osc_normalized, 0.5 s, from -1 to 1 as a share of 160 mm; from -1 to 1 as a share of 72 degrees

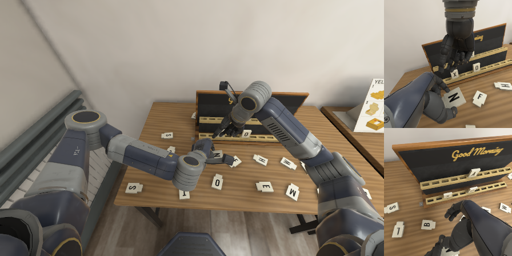R 497 -87 984, -17 55 -82, 70 -52 -49, 42, tips 15 19 124, 23 76 126, 6 76 125, -10 40 66, -21 39 60. L 428 -70 935, 21 -43 -88, -98 -7 -20, 24, tips 15 -19 124, 15 -71 125, 6 -44 63, -10 -42 57, -22 -41 51. Base. Camera 114 4 1418, 69 3 -72, 4 -100 0

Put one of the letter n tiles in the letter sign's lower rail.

[-0.152, 0.240, -0.056, 0.177, 0.164, -0.165, 0.12, 0.000, 0.000, 0.000, 0.000, 0.000, 0.000, 0.000, 0.000, 0.000, 0.000, 0.000, 0.000, 0.000, 0.000, 0.000, 0.175, 0.308, 0.147, -0.085, -0.042, 0.215, 0.82, 0.000, 0.020, 0.007, -0.004, -0.012, 0.002, 0.000, 0.000, 0.000, 0.000, 0.000, 0.000, 0.000, 0.000, 0.000, 0.000, 0.000, 0.000]
